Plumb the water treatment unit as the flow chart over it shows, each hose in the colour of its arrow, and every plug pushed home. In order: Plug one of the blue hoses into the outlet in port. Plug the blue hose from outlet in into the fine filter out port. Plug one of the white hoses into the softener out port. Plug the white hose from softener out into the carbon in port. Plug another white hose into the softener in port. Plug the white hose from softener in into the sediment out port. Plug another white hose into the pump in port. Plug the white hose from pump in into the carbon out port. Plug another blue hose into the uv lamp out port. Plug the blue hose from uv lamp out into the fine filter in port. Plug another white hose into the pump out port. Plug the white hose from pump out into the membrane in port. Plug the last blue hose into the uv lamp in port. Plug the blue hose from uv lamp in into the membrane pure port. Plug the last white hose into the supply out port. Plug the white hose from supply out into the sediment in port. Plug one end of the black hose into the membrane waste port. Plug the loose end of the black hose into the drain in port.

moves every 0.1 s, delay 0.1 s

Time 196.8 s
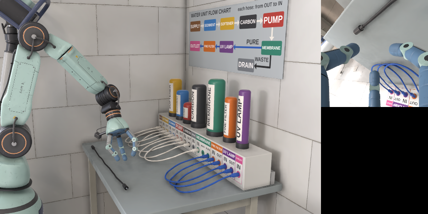C511 R466608544530585456577506564051t500466647i529516646m471517646e387496548

R498520477500510499500
R500512490499505500500
hold
hold
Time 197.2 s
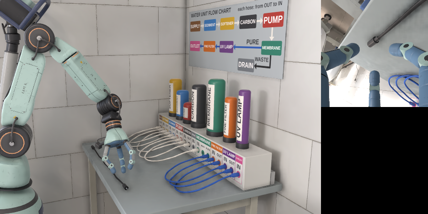C511 R465615535524585453584506553051t500466647i529516646m471517646e393498549

hold
R505504492500503499500t500506499i496498500m504498500
R509508484500506499500
R509513486500507500500t500506499m504498500
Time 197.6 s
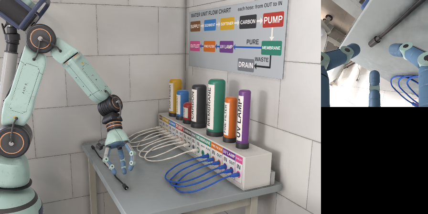C511 R466616533523585452586505551047t500469647i527516646m473516646e394498549

R506516492500506500500t500505500i496498500m504498500
R502516497500504500500i496498500m504498500
R501513500500502500500t500504500i496498500m504498500
R500510501t500504500i496498500m504497500
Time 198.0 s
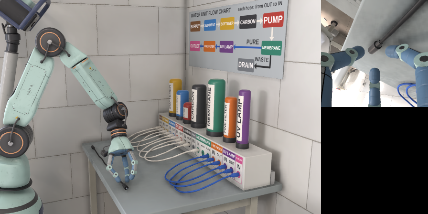C511 R469622530519585450590505544036t500475646i523513646m477513646e402501550

R500509501t500504500i496498500m504497500
R500511500t500504500i496498500m504497500
R500515500t500504500i497498500m504498500
R500512499t500504500i500499502m504498500
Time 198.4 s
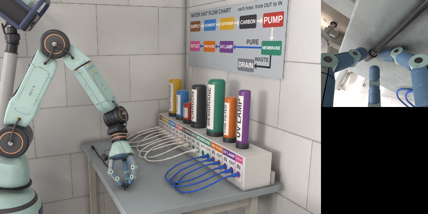C511 R469626531519585451590505544022t500480646i512509643m482510646e406503551

R500507498500500500500t500504500i505500505m504498500
Rt500504500i506500505m504498500
Rt500499500i510502504m504498500
Rt500499500i510502504m504497500
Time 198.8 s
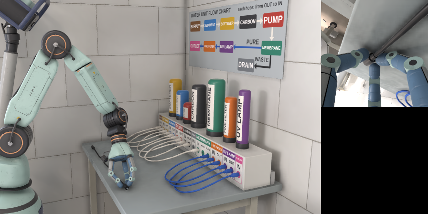C511 R468627531519585450590505543013t500482647i506507643m486508647e407504552

Rt500507497i500496500m509495495
Rt500522489i484487488m525485481
Rt500534479i471480473m536479465
Rt500536475i469479467m534478462
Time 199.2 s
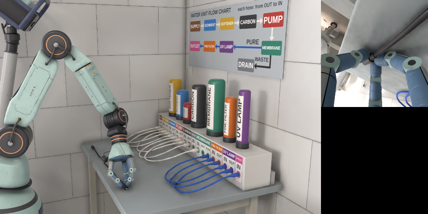C511 R468627530519585450590505543007t500483645i504505641m493507644e407504552

Ri471480469m532478464
Rt500534476
hold
R502498500
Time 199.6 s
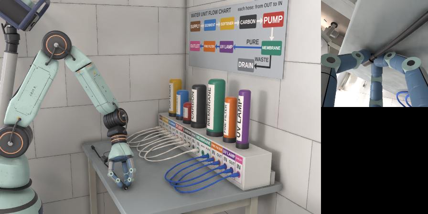C511 R468628530519585450590506543005t500484645i504505641m495508643e407504552

R503485501501498500500
R507470505500492500500t500532478i472480471m530478467
R514460514500482501500t500527483i477483478m526480474
R523461522500474502500t500524486i480485482m523482479
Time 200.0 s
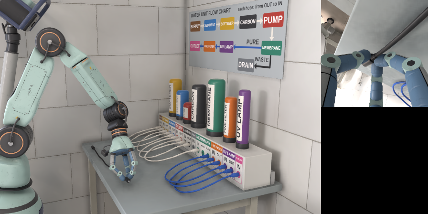C511 R471619532523585452586506551005t500485645i504506641m495508643e402501550

R530470528500470503500
R535480532499470503500
R538488535499470502500t500526484i478484480m524481476
R539493535499470502500
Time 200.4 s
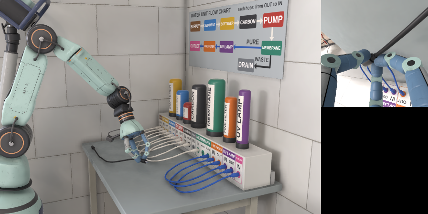C511 R484607545538586465556509582006t500484645i504506641m495508643e395499549

R539497535499471502500t500529481i475482476m528479472
R539500534499471502500t500532478i472480471m531478467
R539502534498471501500t500533476i471480468m532477464
R538504532498472501500
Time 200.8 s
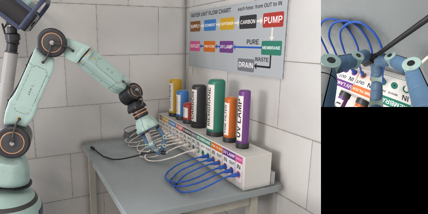C511 R501606561547586481516513598005t500485645i504506641m495508643e402502552

R536505529499474501500
R533506525499476500500
R532508523499477500500
R531511521499478500500
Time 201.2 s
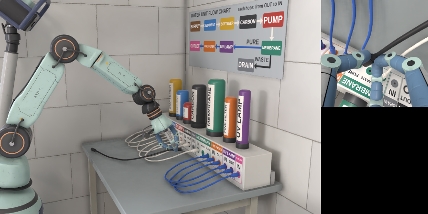C511 R516608574550587497478516596005t500485645i504506641m495508643e412507555

R530513518499479500500
R527514515499482500500
R522514511499486500500
R514511506499492499500
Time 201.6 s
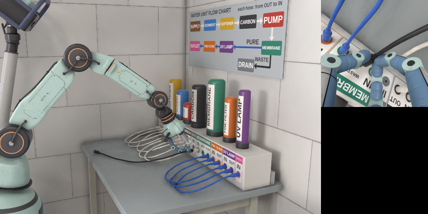C511 R528613582549587509452518586005t500485645i504506641m495508643e424515557

R506505502500497499500t500531479i472480471m530477467
R501501500t500527483i477483478m526480474
Rt500524486i480485482m523482479
hold
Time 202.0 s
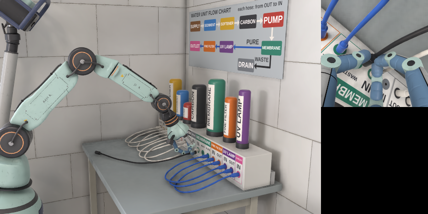C511 R531615583549587511448519584005t500485645i504506641m495508643e427518557

hold
R503501500500501501500
R508503501501503503500
R510504502502504503500
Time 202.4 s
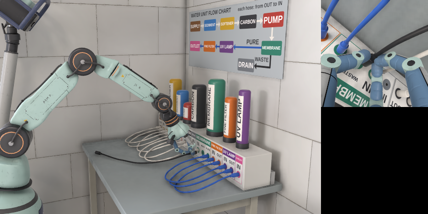C511 R532615583548587511449518584006t500485645i504506641m495508643e428519557

R510503502501504502500
R509500502
R507500503
R506500503
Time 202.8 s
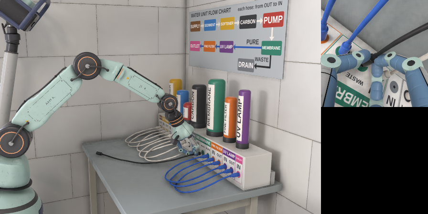C511 R536616584546588510452515587006t500485645i504506641m495508643e431523558

R505500502
R505500502t500526484i478484480m524481476
R507500503t500529481i474482475m528479472
R508500503t500532478i471480471m530478467
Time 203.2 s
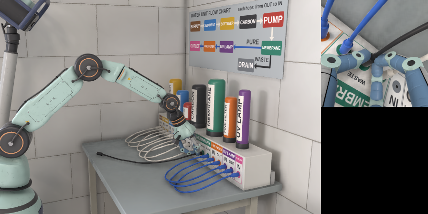C511 R537616585546588510452515587006t500485645i505506642m495508643e433524559

R508500504t500533476i470479468m531477464
R509500504
R511500505
R512499506
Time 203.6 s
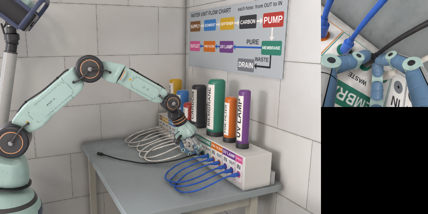C511 R538616585545589509453515587005t500486644i506506642m496508643e434525559

R513499507t500532477i468479467
Rm529476465
hold
R510501505
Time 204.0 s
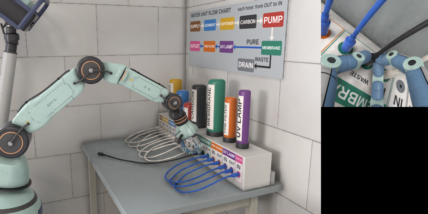C511 R539616586545589509453515587006t500486644i506507642m497509643e435527559

hold
Rt500531478m529476465
R506501503t500524485i475482477m523480475
R501501501t500504496i496495495m501493494
R500501501t500485502i518507504m480505503
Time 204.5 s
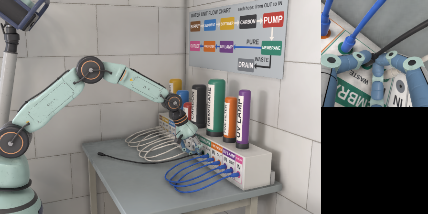C511 R539616586545589509453515587006t500486644i506507642m496509643e435526559

R500500501t500481503i524510505m477510504
R494495499t500480503i527512505m478509504
R486486498500500500500t500490501i515507502m479508503
R473478500499505505500t500498500i504502500m482505502
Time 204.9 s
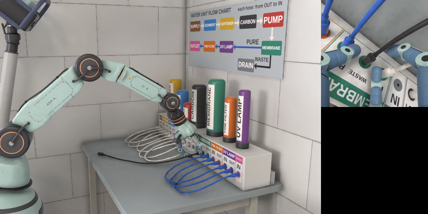C511 R537615585546588510452515587046t500466647i528516646m479515645e433524559

R459475502496511510500m492502501
R450477506495516514500i498499500m500500501
R447481509495518516500t500501500m504499500
R447486511496519517500
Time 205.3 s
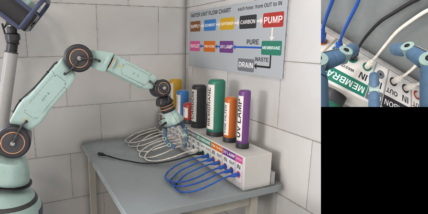C511 R519605586533594498466513593054t500466647i530517646m468518647e423516559

R447489513497519517500
R446493515498518517500
R445496517500518518500
R446498517501519518500
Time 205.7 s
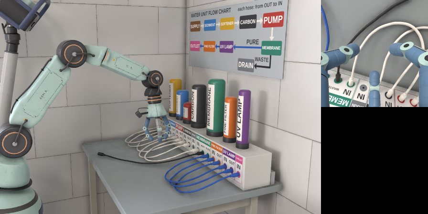C511 R495601591508599489489512599051t500467647i529516646m471517647e417512562

R446499517502519518500
R446501517503519518500
R445504517504519518500
R445507517505519517500
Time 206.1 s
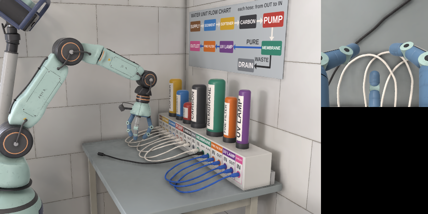C511 R471602598481598494515509599051t500467647i529516646m471517647e413510562

R446509517506518517500
R449515516508518516500
R452522515509518515500
R463524511507515513500
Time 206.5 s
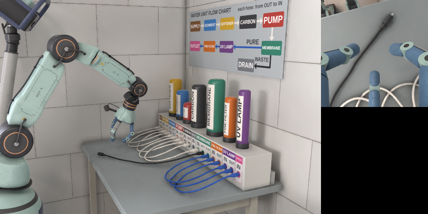C511 R448607606459591511539506592051t500467647i529516646m471517647e409507561

R478522507505511509500
R490515504503506505500
hold
R499501500
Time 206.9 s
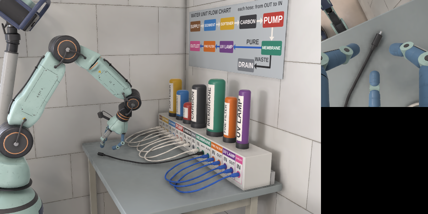C511 R439614609452585522550506586051t500467647i529516646m471517647e410507561

hold
Rt500503500i497499500m503498500
R492503505500501500500t500505500i496498500m504497500
R484508511501502500500i496498500m504497500
R484513513501503500500t500505500i496498500m504497500
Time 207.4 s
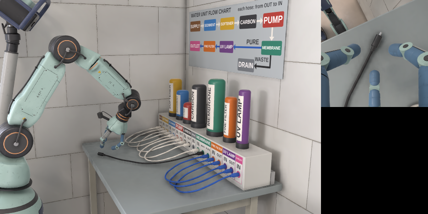C511 R438615609452585523550506586047t500469647i527516646m473516647e410507561

R489517510500503500500t500505500i496498500m504498500
R495517505500502500500t500505500i496498500m504498500
R499514502t500505500i496498500m505498500
R500511500t500505500i496498500m504498500
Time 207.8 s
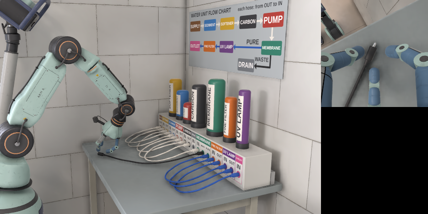C511 R433621614453584525553505584036t500475646i523513646m477513647e411508563

R500509500t500505500i496498500m504498500
R500511500t500505500i496498500m504497500
R499514500500501500500t500505500i496498500m503498500
R499513500t500505500i496497500m500498502
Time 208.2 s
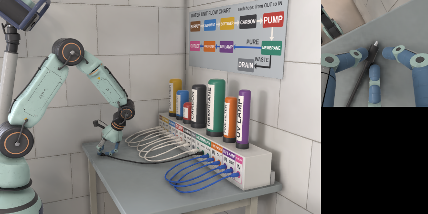C511 R433626614453585525554505584022t500481647i519511646m486509645e413510565

Rt500499500i496497500m492502504
Ri496497500
Ri496498500m490502504
Ri496498500
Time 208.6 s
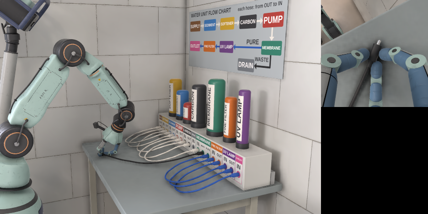C511 R433627614453584525554505584013t500482646i514508647m493507642e414511565

Ri498499500
Rt500511495i486492491m504494498
Rt500524486i471483476m519486485
Rt500535475i461477458m530479469
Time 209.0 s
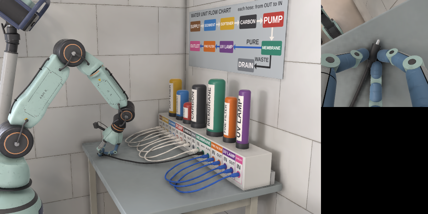C511 R433627613453584525554505584009t500483646i509507645m494507642e414511565

Rt500534476i466478462m529479469
R500505501
R501494501500501499500i467477463
R504480501500504500500
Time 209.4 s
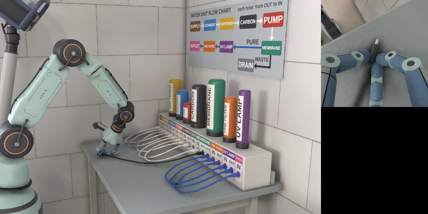C511 R433627613453585525555505584006t500485644i505507644m495507641e414511565

R511468497500513500500t500531479i468477465m528479471
R521464493499523500500t500526484i473480473m523482478
R529469491498528501500t500523487i476482478m520484483
R534476491498530501500t500524486i475481476m521483481
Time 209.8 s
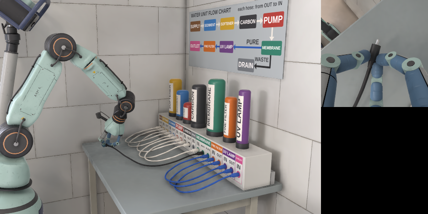C511 R440614612461585535573506568006t500485644i505508644m495508641e407506559

R538483489498530501500
R540489489498530501500t500528482i471479471m525481476
R541492489499530501500t500531479i469477465m528479471
R541495489499530501500t500532478i467477463m529478469
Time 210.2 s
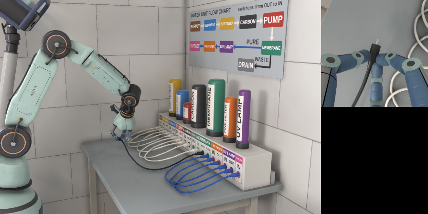C511 R457607608478585547595509529006t500485644i505508644m495508642e405503554

R541497489499529502500
R542499489499530502500
R541500489499530501500
R541501490499530501500
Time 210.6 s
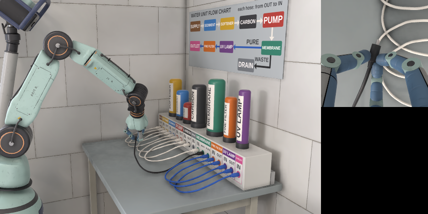C511 R476606603497586552598513484006t500485644i505508644m495508642e407504553

R541502491499529501500
R542502492499529501500
R542504492500530501500
R542505493500530501500
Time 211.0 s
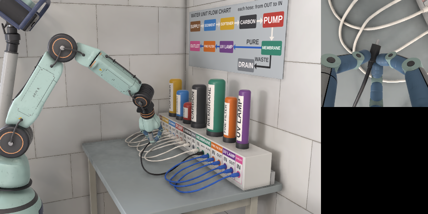C511 R495607600517586548581515444006t500485644i505508644m495508642e412506553

R541507495500530502500
R541508497500529501500
R538511500500527501500
R533513503500525501500
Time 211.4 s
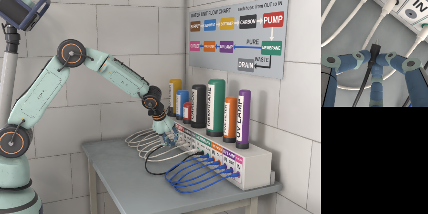C511 R513610597533587537549518415006t500485644i505508644m495508642e419511555

R527513505500520500500
R519512506500513499500
R510509504500507499500i468477464m528479470
Rt500526484i473480473m524481478
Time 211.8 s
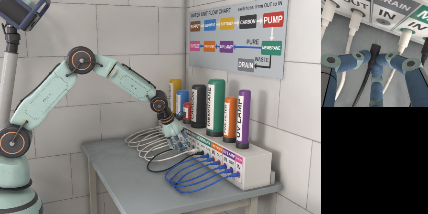C511 R524615599541587528525519405006t500485644i505508644m495508642e426518559

R500500500t500523487i476481478m520484483
hold
Rm520483482
R503501502
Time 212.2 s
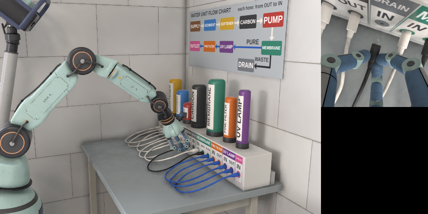C511 R524616599542587528525519405007t500485645i505508644m495508642e426518559

R507501504501500500500i476481477
R510502506t500524486
R510502505
R508501504500501499500
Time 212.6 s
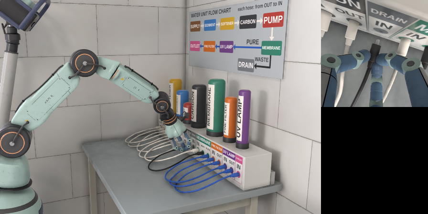C511 R527616601541586528525519405007t500485645i505508644m495508642e428520560

R507500503
R505500503
R505500502
R506500502t500525485i474480475m522482480
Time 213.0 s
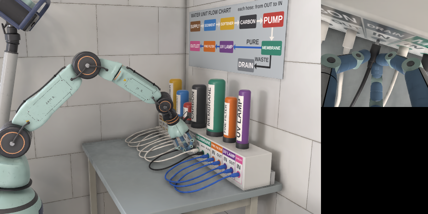C511 R530616603542586528524519405007t500485645i505508644m495508642e430522561

R507500502t500528481i471479470m526481475
R507500503t500531478i469477465m529479470
R509500503t500533477i468476463m530478468
R510501504t500532477
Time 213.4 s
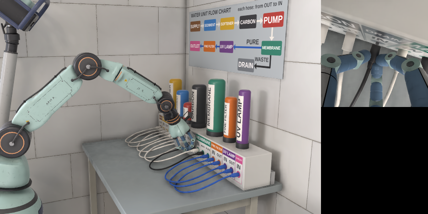C511 R531616603542586528524519405006t500485644i504508644m494508642e431523561

R511501504
R512501504
R513501505i469476463
R511502504
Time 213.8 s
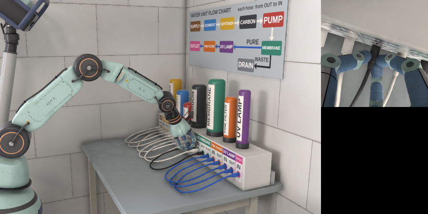C511 R532616604542587528524519405006t500486644i503508643m493508642e432525562

hold
hold
R505500502t500528481i470478467m529479471
R501500500t500511493i487489486m513489489
R501500500t500483502i518506501m484506503
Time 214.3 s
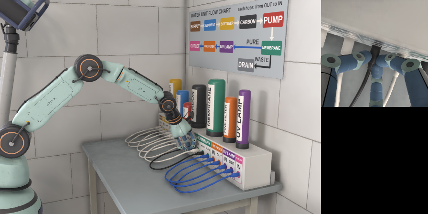C511 R532616604542586528524519405006t500486644i503508644m494508642e432525562

R500499499t500470503i533516503m468515505
R494491497t500467503i533515504m468515505
R486481493500500500500t500480501i530513503m476511502
R476467488499500502500t500489500i525510501m490504500
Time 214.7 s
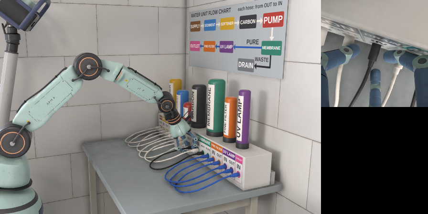C511 R531615603542586528524519405050t500463646i520518645m471519647e430522561

R465458484497500505500t500499500i515504500
R460453483496499506500t500501500i503500500
R459452483496499506500t500502500i497497500
R459453484496500507500
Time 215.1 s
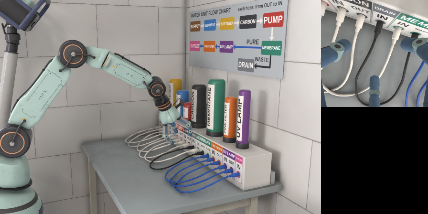C511 R518598596538589526524517404079t500454646i544525646m461523647e417510556

R458453484496501507500
R458454485496500506500
R457454486496500506500
R457453486496500507500
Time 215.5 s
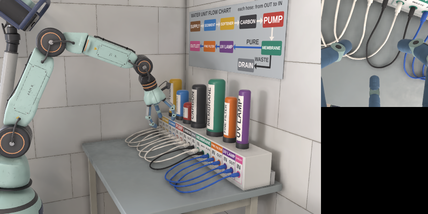C511 R500579589531593521522514404075t500455646i540523646m461523647e400501551

R459455486496500507500
R467464489497500506500
R477475493498500504500
R488488497
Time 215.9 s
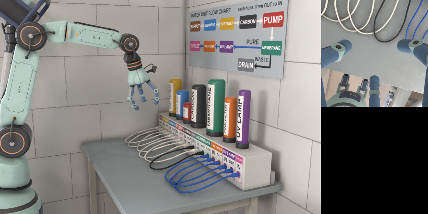C511 R483560583524596516521511403075t500455646i540523646m461523647e386496547

R496496499
hold
hold
hold
